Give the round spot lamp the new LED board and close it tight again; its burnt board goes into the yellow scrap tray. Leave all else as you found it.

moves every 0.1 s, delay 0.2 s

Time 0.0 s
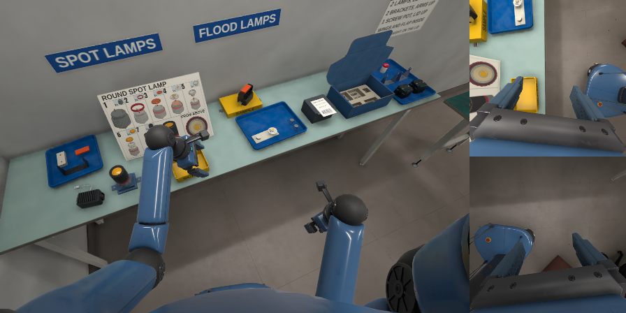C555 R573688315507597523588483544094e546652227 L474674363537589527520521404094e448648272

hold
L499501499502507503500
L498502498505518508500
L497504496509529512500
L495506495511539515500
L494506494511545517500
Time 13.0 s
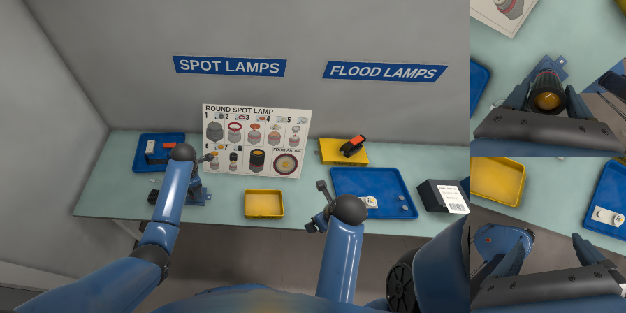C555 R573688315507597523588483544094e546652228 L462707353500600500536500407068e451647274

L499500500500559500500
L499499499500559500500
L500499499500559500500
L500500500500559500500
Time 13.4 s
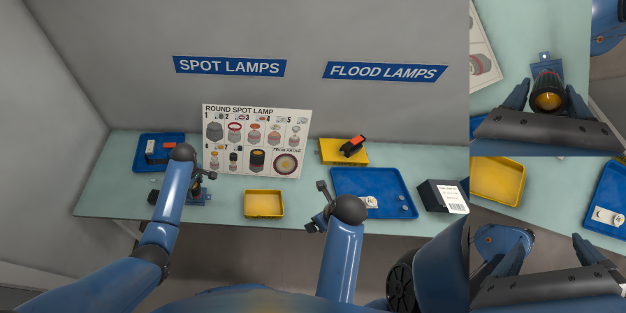C555 R572688315507597523588484544094e546652228 L462707353500600500449500414068e451647274

L500500500500559500500
L500500500500559500500
L500500500500559501500
L500500500500559501500
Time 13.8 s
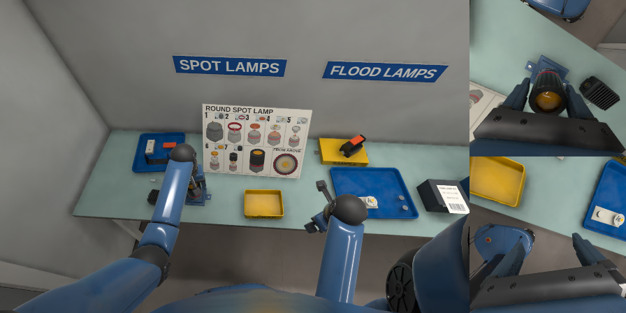C555 R573688315507597523588483544094e546652228 L462707353500600500401500486068e451647274

L500499500500559500500
L500499500500559500500
L500500500500559500500
L500500500500559500500
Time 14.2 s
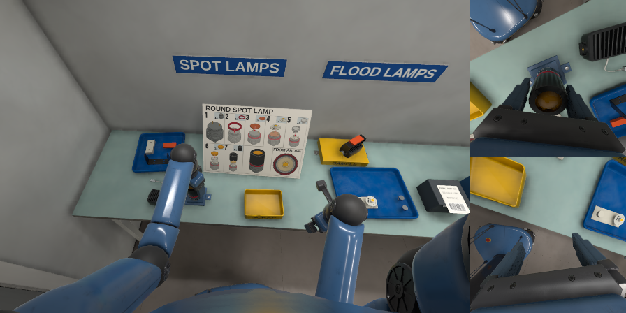C555 R572688315507597523588484544094e546652228 L462707353500600500428499569068e451648273

L500500500500556500460
L500499500500539500460
L500499500500520500460
L500500500500508500500
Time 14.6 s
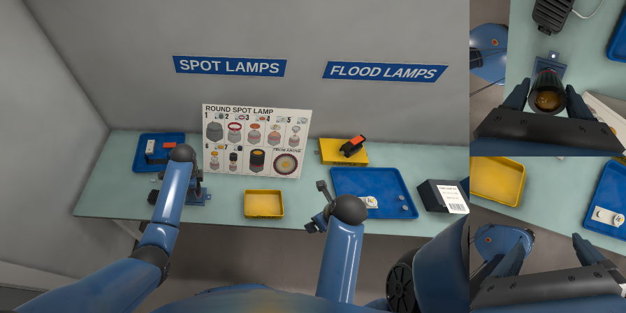C555 R573688315507597523588483544094e546652227 L462707353500600500507500600068e451648273

L500500500500502500460
L500500500500500500490
L500500499500496500490
L500500499500475500490
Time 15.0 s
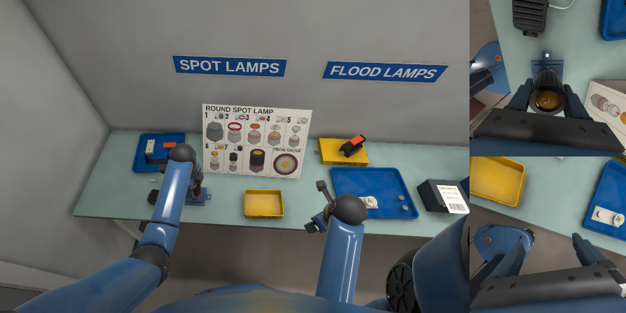C555 R573688315507597523588483544094e546652228 L462707353500600500526500597058e451648274

L500500500500452500500
L500500500500442500500
L500500500500442500500
L500500500499441500500
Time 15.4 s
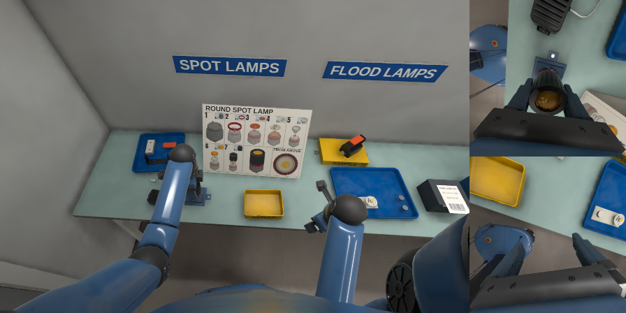C555 R572688315507597523588484544094e546652227 L462707353500600501488499599058e451648273

L500500499500441500500
L500500499500441500500
L500500499500441499500
L501500499500441499500
